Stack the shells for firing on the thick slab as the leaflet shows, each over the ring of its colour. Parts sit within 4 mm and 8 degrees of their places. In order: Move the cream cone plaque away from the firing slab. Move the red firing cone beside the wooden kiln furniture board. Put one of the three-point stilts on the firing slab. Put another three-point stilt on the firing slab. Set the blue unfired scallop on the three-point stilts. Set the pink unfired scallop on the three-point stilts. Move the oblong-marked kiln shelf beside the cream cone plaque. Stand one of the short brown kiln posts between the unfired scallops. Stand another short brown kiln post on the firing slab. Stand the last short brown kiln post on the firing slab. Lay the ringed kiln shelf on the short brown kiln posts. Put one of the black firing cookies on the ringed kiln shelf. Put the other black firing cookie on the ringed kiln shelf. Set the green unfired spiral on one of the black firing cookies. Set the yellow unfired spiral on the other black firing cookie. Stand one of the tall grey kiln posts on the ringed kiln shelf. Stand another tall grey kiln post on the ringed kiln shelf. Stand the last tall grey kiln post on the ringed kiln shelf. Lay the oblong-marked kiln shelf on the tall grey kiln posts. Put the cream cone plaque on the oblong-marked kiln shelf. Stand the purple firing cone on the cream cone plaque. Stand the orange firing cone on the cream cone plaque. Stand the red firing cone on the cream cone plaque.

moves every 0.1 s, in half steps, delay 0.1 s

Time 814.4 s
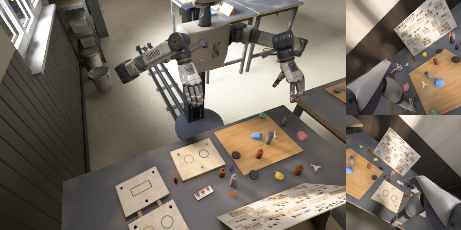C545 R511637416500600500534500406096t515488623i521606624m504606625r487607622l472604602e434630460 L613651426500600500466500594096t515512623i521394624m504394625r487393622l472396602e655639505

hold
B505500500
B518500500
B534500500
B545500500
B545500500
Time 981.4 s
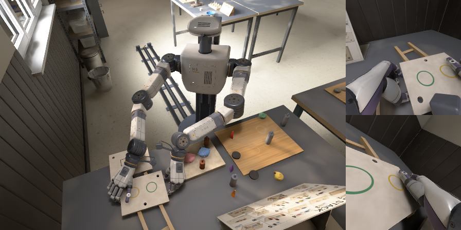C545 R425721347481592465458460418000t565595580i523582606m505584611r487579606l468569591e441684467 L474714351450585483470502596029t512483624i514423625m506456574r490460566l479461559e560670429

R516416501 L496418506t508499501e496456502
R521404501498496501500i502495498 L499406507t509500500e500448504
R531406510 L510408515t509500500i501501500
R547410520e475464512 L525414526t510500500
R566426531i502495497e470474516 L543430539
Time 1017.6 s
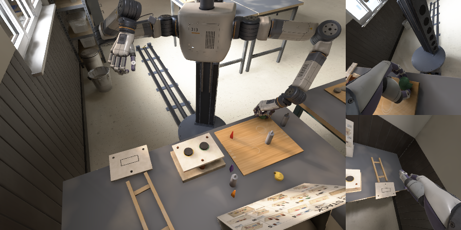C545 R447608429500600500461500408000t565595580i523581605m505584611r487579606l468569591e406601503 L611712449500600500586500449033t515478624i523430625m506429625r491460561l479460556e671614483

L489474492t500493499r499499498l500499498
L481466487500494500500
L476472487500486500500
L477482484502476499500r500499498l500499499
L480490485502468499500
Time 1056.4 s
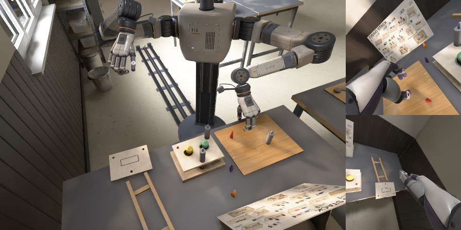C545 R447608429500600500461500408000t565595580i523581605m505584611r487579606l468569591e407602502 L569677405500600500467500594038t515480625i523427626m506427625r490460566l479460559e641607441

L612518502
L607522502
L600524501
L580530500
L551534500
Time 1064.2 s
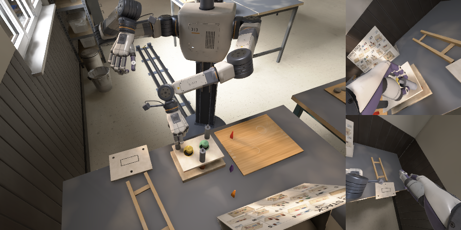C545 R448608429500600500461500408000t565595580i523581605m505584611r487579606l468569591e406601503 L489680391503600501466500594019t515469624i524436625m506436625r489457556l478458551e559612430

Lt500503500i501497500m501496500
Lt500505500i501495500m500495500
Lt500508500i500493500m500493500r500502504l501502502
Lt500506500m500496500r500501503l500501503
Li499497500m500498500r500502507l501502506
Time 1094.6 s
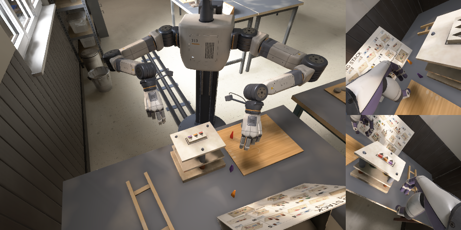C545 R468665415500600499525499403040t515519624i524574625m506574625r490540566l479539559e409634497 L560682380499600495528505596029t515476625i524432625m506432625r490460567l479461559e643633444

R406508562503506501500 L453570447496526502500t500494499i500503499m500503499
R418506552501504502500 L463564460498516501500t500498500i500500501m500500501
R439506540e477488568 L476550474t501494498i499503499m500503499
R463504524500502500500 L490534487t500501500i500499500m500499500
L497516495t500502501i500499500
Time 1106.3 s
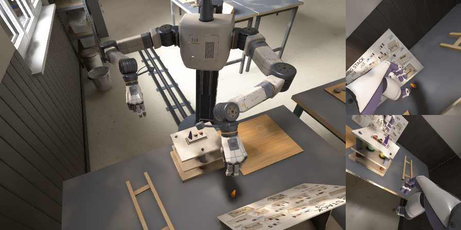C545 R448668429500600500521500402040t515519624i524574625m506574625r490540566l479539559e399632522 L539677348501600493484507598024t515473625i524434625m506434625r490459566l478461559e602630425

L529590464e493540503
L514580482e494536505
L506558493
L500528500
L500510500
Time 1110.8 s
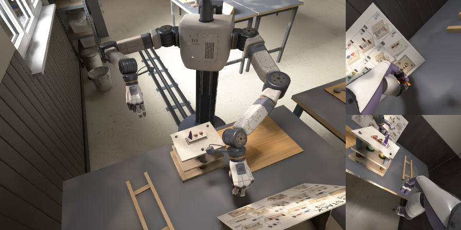C545 R447668429500600500521500402040t515519624i524574625m506574625r490540566l479539559e399632522 L546699340501600493486507599000t515460624i524445625m506445625r490458557l478459552e600640426

L494388507
L488390517e513444498
L475402536500498500500
L460418556500494500500
L446442572502490499500
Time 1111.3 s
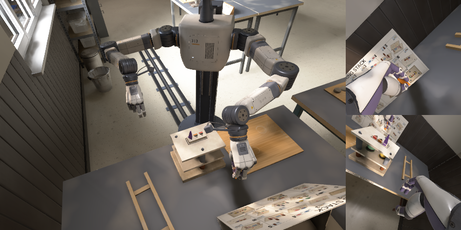C545 R447668429500600500521500402040t515519624i524574625m506574625r490540566l479539559e399633522 L543672345500600493485507599000t515460624i524445625m506445625r490458556l478458551e604628425

L437462583502488499500
L432476590502488499500
L432480590500488500500e463482496
L432480590500488500500
L433482592502488499500
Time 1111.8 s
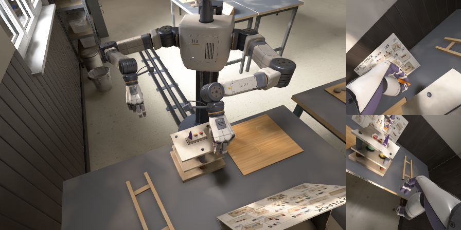C545 R447668429500600500521500402040t515519624i524574625m506574625r490540566l479539559e399633522 L527663366501600493475507597000t515460624i524445625m506445625r490458556l478458551e599623425

L432486590502488499500
L435494586502488499500
L447504570502490499500
L464518546
L482520524
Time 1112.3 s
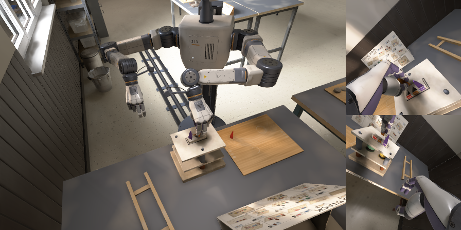C545 R447667429500600500521500402040t515519624i524574625m506574625r490540566l479539559e399633522 L512661387502600493466507594000t515460624i524445625m506445625r490458556l478458551e586621424

L495512509500500500500
hold
Li498507497r499499500
hold
hold
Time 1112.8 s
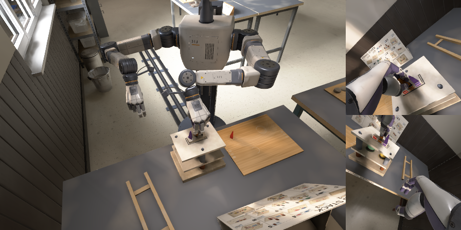C545 R447667429500600500521500402040t515519624i524574625m506574625r490540566l479539559e399633522 L511664389502600493466507594000t514460624i524445625m506445625r490458556l478458551e584623424

L500502500498498501500
L498504501497496504500
L498508501
L498510501
L500512500
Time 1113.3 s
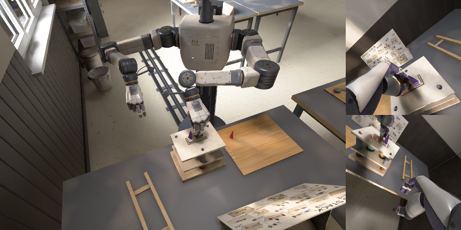C545 R447668429500600500521500402040t515519624i524574625m506574625r490540566l479539559e399633522 L510665389501600492464508593000t514460624i524445625m506445624r489457556l478458551e584623424

L500512500
hold
hold
hold
L500506500
L500512500
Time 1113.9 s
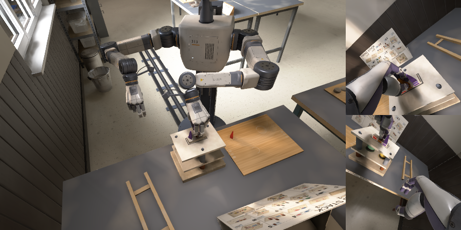C545 R447668429500600500521500402040t515519624i524574625m506574625r490540566l479539559e399633522 L510666389501600492464508593000t514460624i524445625m506445624r489457556l478458551e584625424

hold
L500504500t500492497i499505498m500503499
Lt500497499i500502499m500501499
Lt500501500i500499500m500499500
Lt500503500i500497500m500497500
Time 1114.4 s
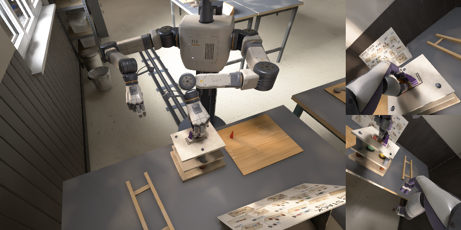C545 R447667429500600500521500402040t515519624i524574625m506574625r490540566l479539559e399633522 L510668389501600492464508593000t514460624i524445625m506444625r489457556l478458551e584626424

Lt500505500i500495500m500495500
Lt501510500i500492500m500491501r500501502l500501501
Lt501508500i500492500m500490501r500502506l501502505
Lt501505500i500496500m501497500r500501504l500501504
Lt500501500r500501503l500501503
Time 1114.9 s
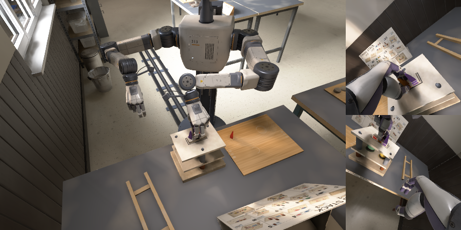C545 R447668429500600500521500402040t515519624i524574625m506574625r490540566l479539559e399633522 L510668389501600492464508593018t515469624i524437625m506435625r490458558l478459553e584626424

Li500501500m500503500r500500502l500500502
hold
Lr500500502l501500502
Lr500500502
Lr500500502l501500502
L500490500t500503500i500498500m500497500r500500502
L500470500
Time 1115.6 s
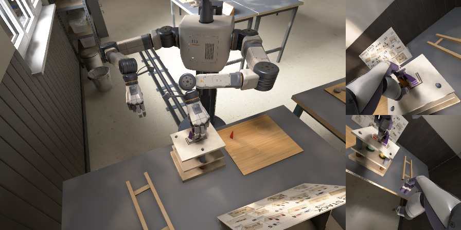C545 R447668429500600500521500402040t515519624i524574625m506574625r490540566l479539559e399633522 L510668389501600492464508593019t515470624i524436625m506437625r490459564l478460558e584626424

L506444504l500501501e505456502
L519424511r500501501e519418507
L542434524499502498500e545404512
L571472537499504498500e572432512
L588516547502506499500e593478509
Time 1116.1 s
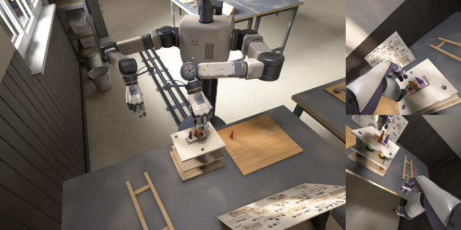C545 R447668429500600500521500402040t515519624i524574625m506574625r490540566l479539559e399633522 L514655391501600492464508593024t515473624i524434625m506434625r490460566l478461560e588612426

L593544547502506499500e595510508
L588558547502506499500
L584560547502506499500
L585560548502506499500
L587558547502506499500
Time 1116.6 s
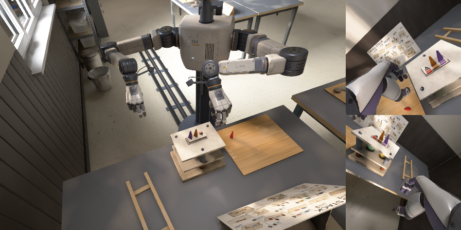C545 R447668429500600500521500402040t515519624i524574625m506574625r490540566l479539559e399633522 L536665403501600492469508595024t515473624i524434625m506434625r490460566l478461560e611613428

L584564547504506498500e583528529
L578570543502506499500
L564582536501504497500
L548588526
L529584515
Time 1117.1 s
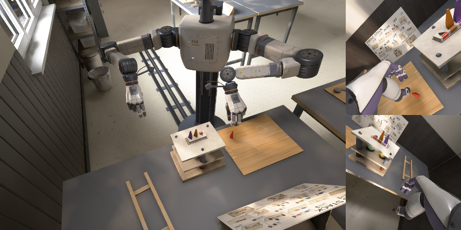C545 R448667429500600500521500402040t515519624i524574625m506574625r490540566l479539559e399633522 L556682414501600493474507596024t515473624i524434625m506434625r490460566l478461560e631622435

L514566507e508528503
L504542503e499514498
hold
hold
L500500500
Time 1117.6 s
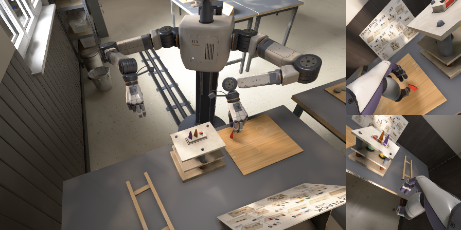C545 R447668429500600500521500402040t515519624i524574625m506574625r490540566l479539559e399633522 L560696416502600493474507596024t515473624i524434625m506434625r490460566l478461560e633629436

hold
L500504500
L500516500
L500532500
L500546500501498502500
L500552500
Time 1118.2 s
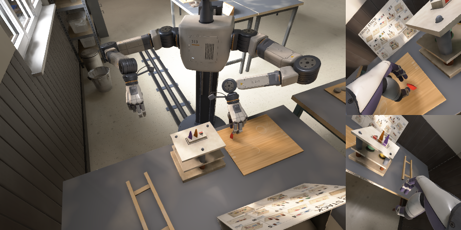C545 R447668429500600500521500402040t515519624i524574625m506574625r490540566l479539559e399633522 L560699416502600493474507596024t515473624i524434625m506434625r490460566l478461560e633630436

L500548500
L500538500e489514496
L501522502
hold
L500500500
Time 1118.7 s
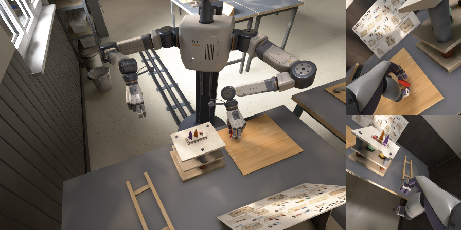C545 R447668429500600500521500402040t515519624i524574625m506574625r490540566l479539559e399634522 L560709416502600493474507596024t515473624i524434625m506434625r490460566l478461560e631635435

Lt500495500i500504500m500505500
hold
Lt500495500i500504500m500505500
Lt500496500i500504500m500505500
Lt500496500i500504500m500505500
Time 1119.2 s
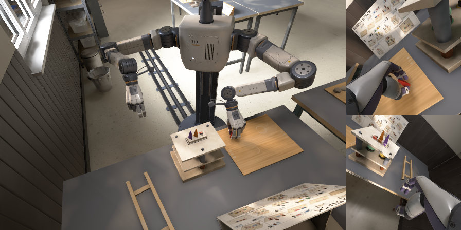C545 R447668429500600500521500402040t515519624i524574625m506574625r490540566l479539559e399634522 L560709416501600493473507596014t515468624i524438625m506439625r490460566l478461560e631635435

Lt500496500i500504500m500505500
Lt500496500i500505500m500505500
Lt500496500i500505500m500505500
Lt500496500i500505500m500505500
Lt500501500i499505500m500500499
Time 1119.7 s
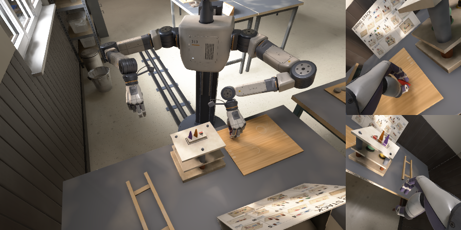C545 R447668429500600500521500402040t515519624i524574625m506574625r490540566l479539559e399634522 L560709416501600493473507596003t515463625i524445626m506445626r490460566l478461560e631635435

Lt500496498i499501499m500502498
L500502500t501491497i499502499m500504498r500500498l501499498
Lt501489497r500500497
Lt501491498i499503499l501499497
Li499504498r500500497
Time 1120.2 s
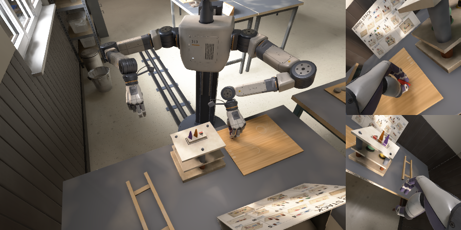C545 R447668429500600500521500402040t515519624i524574625m506574625r490540566l479539559e399634522 L560709416501600493473507596001t515462624i524445626m506446626r490460564l479461558e631635435

Lt500493498m500504498r500500497l501500498
Ll500500498
Lr500500497l500500498
hold
Lr500499497l500499498
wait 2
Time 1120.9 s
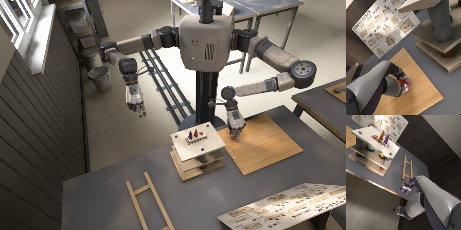C545 R447668429500600500521500402040t515519624i524574625m506574625r490540566l479539559e399634522 L560709416501600493473507596001t515462625i524445625m506447625r490460559l478460553e631635435

Re501490502 L500484500r500499499l500499498e500488500
L500462500e505476502
L500432500e508460503
L500412500i499503499r500499499
L496396497
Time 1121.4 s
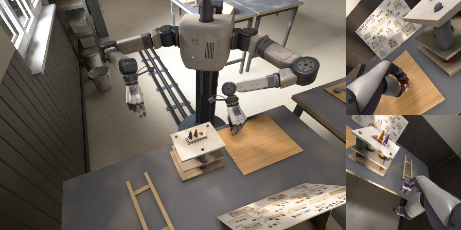C545 R448668429500600500521500402040t515519624i524574625m506574625r490540566l479539559e399632522 L560700416501600493473507596001t515462625i524445625m506446625r490458557l478459551e632631435

L490394494t500491497i499504499r500499499
L475400485e481448493
L457408474e461446483
L436424462499496498500m499505498
L420440454500494500500
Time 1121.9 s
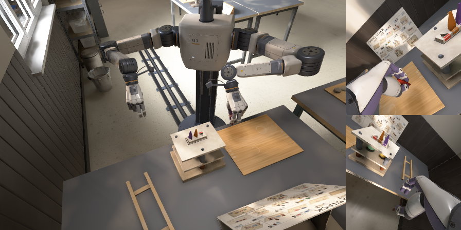C545 R448667429500600500521500402040t515519624i524574625m506574625r490540566l479539559e399632522 L554675412501600493473507596001t515462624i524445625m506446626r490457556l478459551e631618435

L412456449500494500500
L411464447500496500500t500493497m500503498
L411468447500494500500
L411468447500494500500e407482482
L412476449500494500500t500493498e405482487
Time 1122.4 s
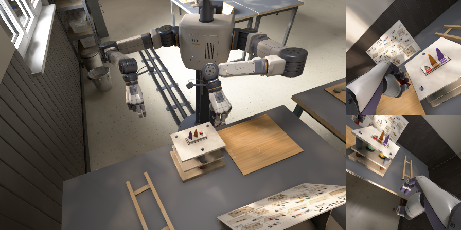C545 R448667429500600500521500402040t515519624i524574625m506574625r490540566l479539559e399632522 L532665400502600494468506595001t515462624i524445625m506447625r490457556l478459551e609613427

L420484452498496501500
L442502466t500491497m500504498
L466516479t500490497i499505498
L487516491
Lt500493498i499504498m500503499
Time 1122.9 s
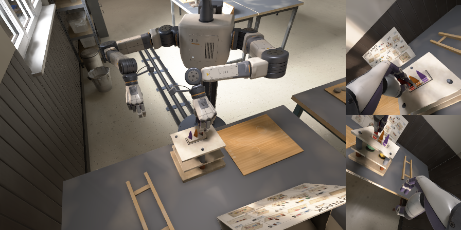C545 R447668429500600500521500402040t515519624i524574625m506574625r490540566l479539559e399632522 L517664391502600494466507594000t515461624i524446625m506447625r490457556l478459551e591612425

hold
hold
L501500502498500501500
L501502502496502500500
hold
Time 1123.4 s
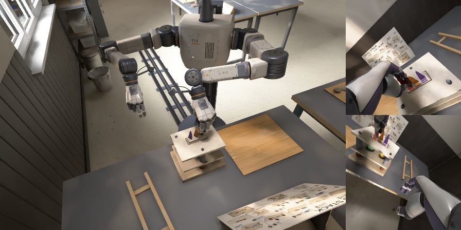C545 R447668429500600500521500402040t515519624i524574625m506574625r490540566l479539559e399632522 L517664391502600493466508594001t515461624i524445625m506446625r490457556l478459551e590612425

L499502503496504500500
L499504503
L500508500
L500510500
L500510500
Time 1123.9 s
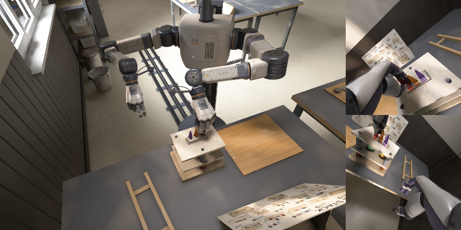C545 R447668429500600500521500402040t515519624i524574625m506574625r490540566l479539559e399632522 L517665391502599490468510594001t515461624i524445625m506446625r490457556l478459551e591613425

hold
hold
L500500500
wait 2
L500508500
L500512500
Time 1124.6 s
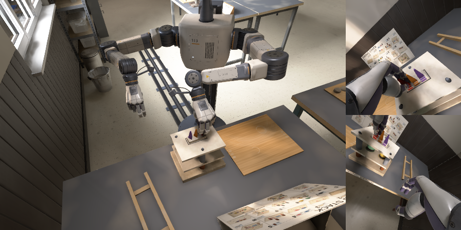C545 R447668429500600500521500402040t515519624i524574625m506574625r490540566l479539559e399632522 L517666391502599490468510594001t515462624i524445625m506446625r490457556l478459551e591613425

L500510500
Lt500495499i499503500m500503499
Lt500498500i500501500m500501500
Lt500501500i500499500m500499500
Lt500503500i500497499m500497500
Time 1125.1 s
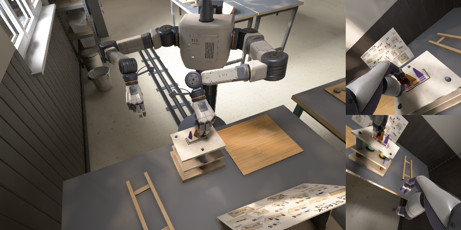C545 R447667429500600500521500402040t515519624i524574625m506574625r490540566l479539559e399632522 L517668391502599490468510594002t515462625i524445626m506446626r490457556l478459551e591614425

Lt500505500i500495500m500495500
Lt500508500i500492500m500490500r500501502l500501501
Lt500506500i499492500m500490500r500502506l501502505
Lt500503500i499496500m500495500r500500505l500501504
L500500500i499500500r500501503l500501503
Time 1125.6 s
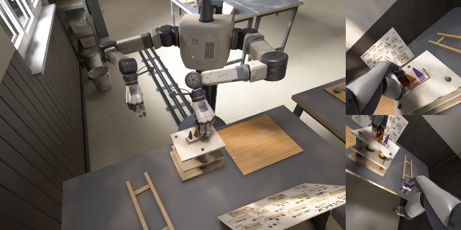C545 R447668429500600500521500402040t515519624i524574625m506574625r490540566l479539559e399632522 L517668391502599490468510594019t515470624i524436625m506436625r490459560l478460554e591614425

Lr500500502l500500502
Li500501500m500501500r500500502
Lr500500503
Ll501500502
Lr500500502
Lr500500502
Lr500501501l500500501
L500488500r500501501l500500501
L500468500
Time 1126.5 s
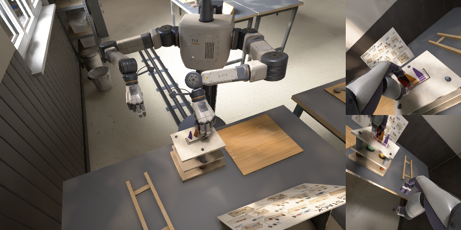C545 R447668429500600500521500402040t515519624i524574625m506574625r490540566l479539559e399632522 L517668391502599490468510594018t515470625i524437625m506436626r490459566l479460558e591614425

L509442500
L524420500e524458509
L553424499502500499500e550458512
L583454498504500500500e582476514
L607492498505500502500e608500518
